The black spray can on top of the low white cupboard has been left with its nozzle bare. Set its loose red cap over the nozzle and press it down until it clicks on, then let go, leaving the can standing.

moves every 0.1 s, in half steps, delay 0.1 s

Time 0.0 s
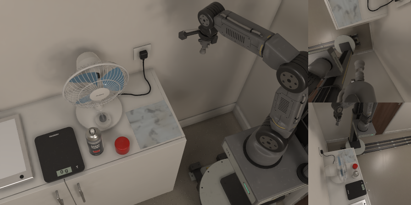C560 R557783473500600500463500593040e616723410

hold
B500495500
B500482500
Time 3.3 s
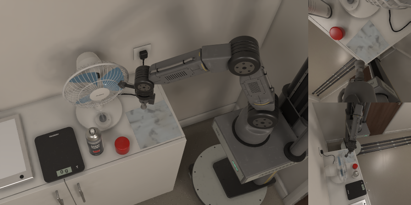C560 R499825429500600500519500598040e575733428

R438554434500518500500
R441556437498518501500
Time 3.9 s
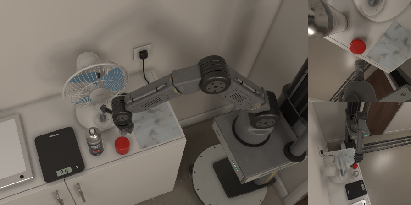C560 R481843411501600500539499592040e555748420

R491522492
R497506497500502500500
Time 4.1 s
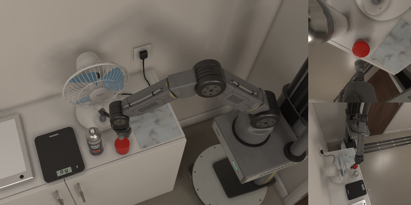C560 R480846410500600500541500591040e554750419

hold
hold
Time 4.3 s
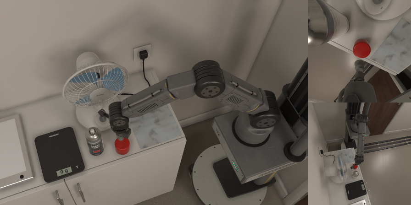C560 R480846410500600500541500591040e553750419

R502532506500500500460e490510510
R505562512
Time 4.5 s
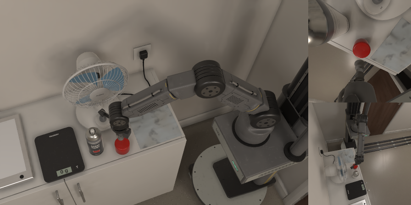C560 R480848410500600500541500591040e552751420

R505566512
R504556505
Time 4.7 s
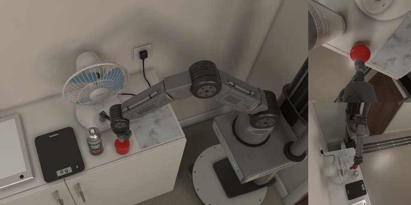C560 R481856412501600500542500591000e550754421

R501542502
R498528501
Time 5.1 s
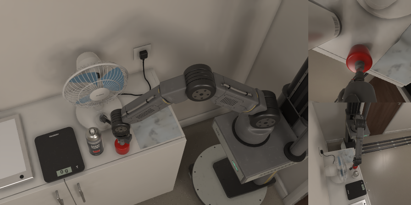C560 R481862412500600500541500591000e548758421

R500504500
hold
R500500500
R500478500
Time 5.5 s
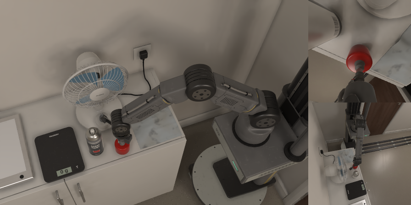C560 R481863412500600500541500591000e548758420

R500452500
R497424500
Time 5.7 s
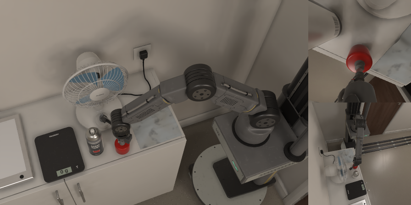C560 R481859412500600500541500591000e549755421

R494406499
R492398499500500500500
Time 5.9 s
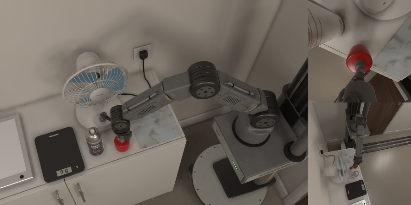C560 R480850412500600500541500591000e553751421

R486398499
R476402499
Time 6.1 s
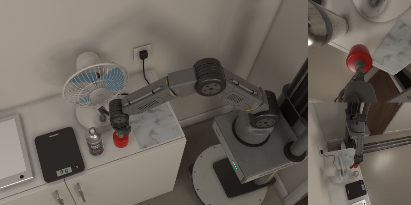C560 R479838412500600500541500591000e556747421

R465404498
R451416497
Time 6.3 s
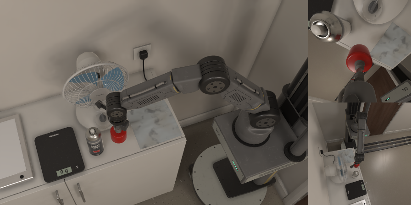C560 R476827412500600500541500591000e557747421

R434430495
R422456494
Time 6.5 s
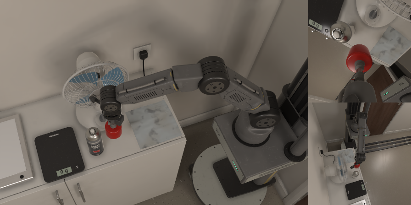C560 R470818411500600500541500591000e553751420

R421480495
R435496496
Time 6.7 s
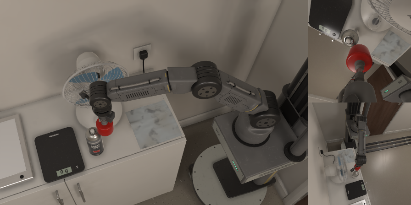C560 R461814410501600500541500591000e546761419

R453506497
R476506499
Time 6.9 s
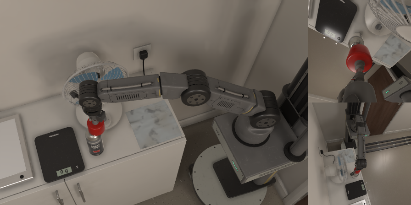C560 R455814410501600500541500591000e540770418

hold
hold
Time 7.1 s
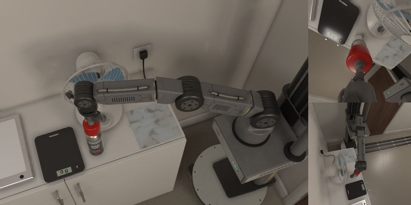C560 R453814410500600500541500591000e539772418

hold
hold
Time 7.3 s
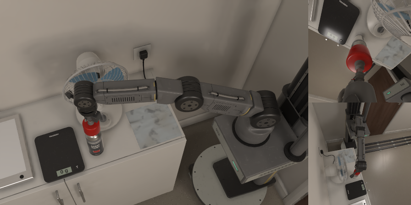C560 R453814410500600500541500591000e539772418

hold
R499516498
R499532498
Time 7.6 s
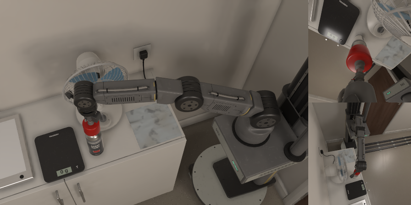C560 R453815410500600500541500591000e539772418

R499538498
R498534501
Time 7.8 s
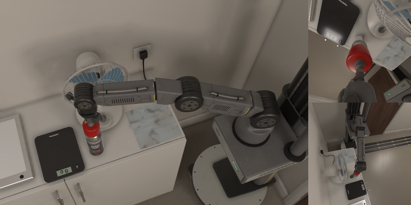C560 R453819410500600500541500591000e539772418

R500528500
R500520500
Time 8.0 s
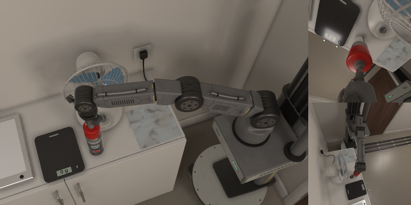C560 R452823410500600500541500591000e539772418

R500516500
R500516500
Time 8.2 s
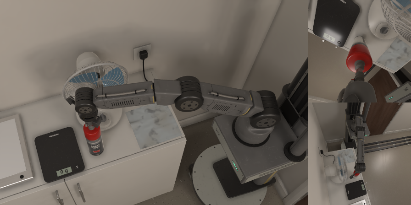C560 R453825410500600500541500591000e539772418

R500520500
R500530500
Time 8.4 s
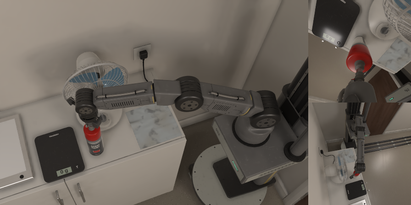C560 R453825410500600500541500591000e539772418

R500540500
R500544500
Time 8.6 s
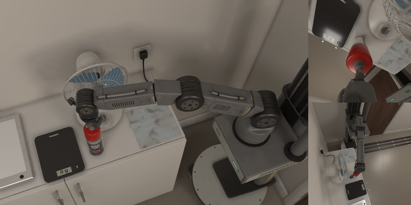C560 R453827410499600500541500591000e539772418

R500544500
R497550500
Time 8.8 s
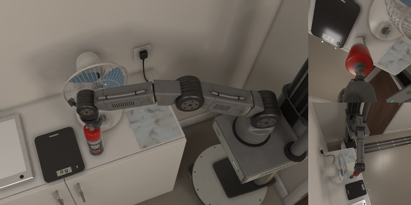C560 R453828410499600500541501591000e539772418

hold
hold
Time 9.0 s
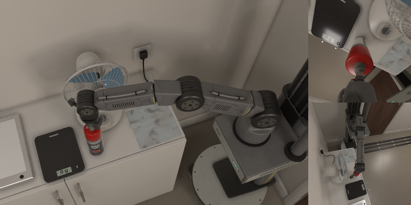C560 R453828410498600500541501591000e539773418

R500536500
R500524500
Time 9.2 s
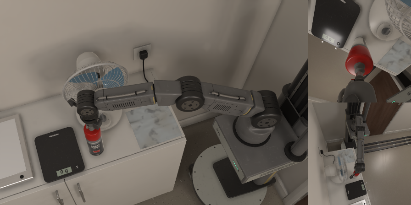C560 R453828410498600500541501591000e539772418

R500514500
R500504500
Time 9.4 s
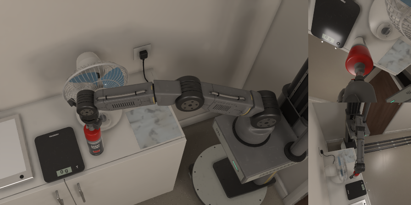C560 R453828410499600500541500591000e539772418

R500496500
R500490500
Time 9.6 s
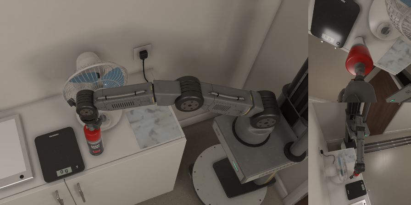C560 R453827410500600500541500591000e539772418

R500490500
R500492500
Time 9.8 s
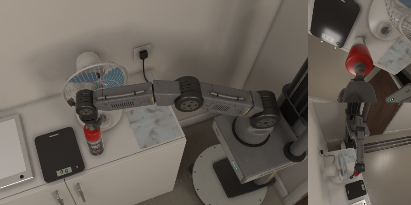C560 R453827410500600500541500591000e539772418

hold
hold
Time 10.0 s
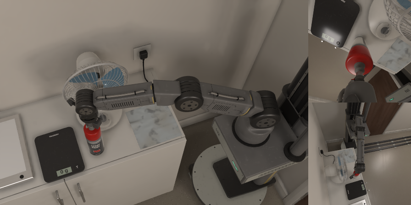C560 R453826410500600500541500591000e539772418

R500502500
R500508500
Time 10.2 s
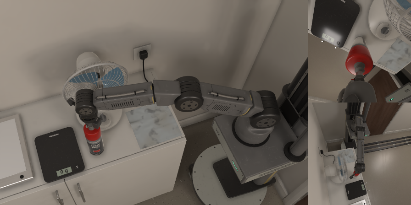C560 R453827410500600500541500591000e539772418

R500508500
R500508500
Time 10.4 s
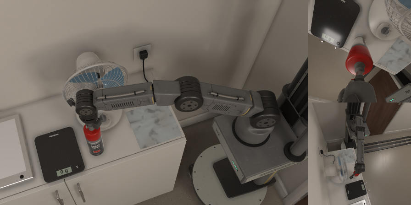C560 R453827410500600500541500591000e539772418

hold
hold
R500504500500500500530
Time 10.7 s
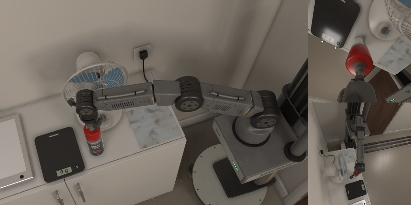C560 R453827410500600500541500591000e539772418

R500500500
R500490500
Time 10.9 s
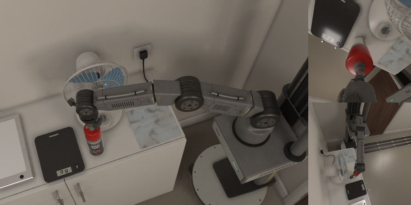C560 R453827410500600500541500591000e540772418

R500478500
R503462500
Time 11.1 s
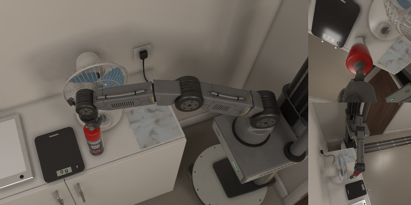C560 R453825410500600500541500591040e540772418

R508448501
R528434503
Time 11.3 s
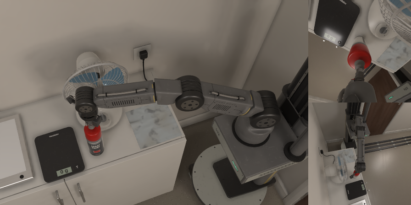C560 R453819410500600500541500591040e541770418

R543430506
R546442506
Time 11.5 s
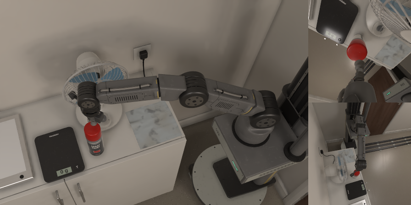C560 R458811410500600500541500591040e545761419

R539462504
R523482502
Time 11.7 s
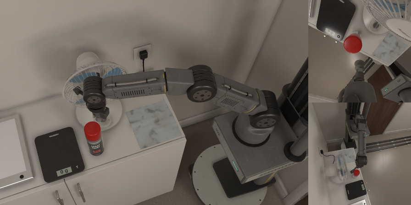C560 R463807411500600500541500591040e550754420

R508494501
hold
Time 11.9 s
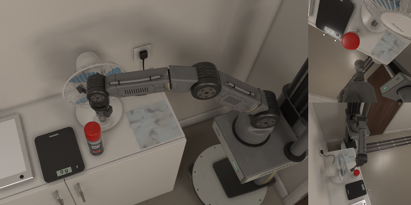C560 R464806411500600500541500591040e551753420

hold
hold
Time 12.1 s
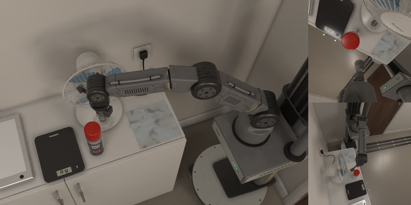C560 R464806411500600500541500591040e551753420

hold
hold
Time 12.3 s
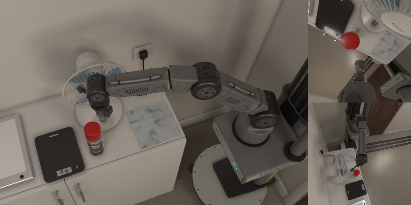C560 R464806411500600500541500591040e551753420

hold
hold
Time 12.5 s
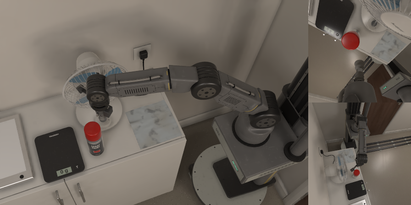C560 R464806411500600500541500591040e551753420

hold
hold
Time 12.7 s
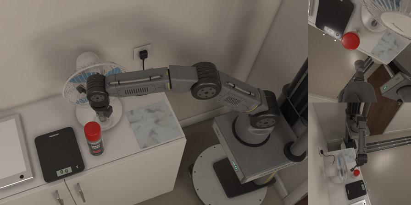C560 R464806411500600500541500591040e551753420

done
